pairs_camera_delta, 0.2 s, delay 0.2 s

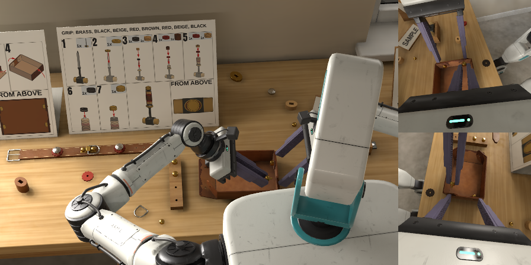R 217 89 1679, -50 55 66, -1 -77 64, 84. L 158 116 1644, 72 45 54, 0 77 -64, 13. Base. Camera 1407, -2 -64 -77

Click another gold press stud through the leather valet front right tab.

R: position x=+1 y=+7 z=+6 rotation rx=-0.3 ry=+0.9 rz=-0.6 grip=+1 | L: position x=+0 y=-1 z=+4 rotation rx=+0.3 ry=-0.1 rz=-0.7 grip=-13 | base forward=+0 left=+0 turn_left=+0.0
